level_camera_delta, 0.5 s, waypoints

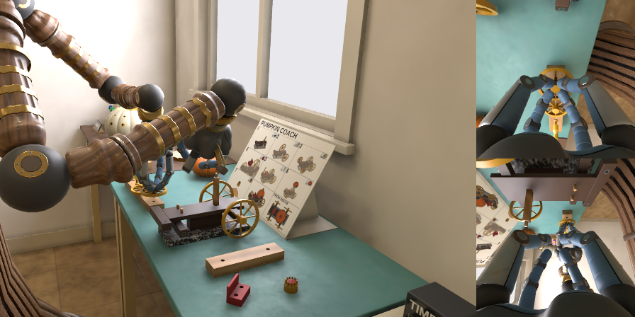R -109 321 1047, -32 71 63, -86 -50 12, 31, tips 0 -25 178, 25 0 179, 0 25 179, -25 0 179. L -258 461 1207, 1 100 -1, -24 -1 -97, 16, tips 0 18 178, 17 0 178, 0 -18 178, -18 1 178. Base. Camera 546, 1 29 96, 100 -3 0

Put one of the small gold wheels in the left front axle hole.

R500500500500500500499t500499500i500500500m500500500r500500500 L584421431442506468485t500487492i478500487m500521487r521499487 B500500500
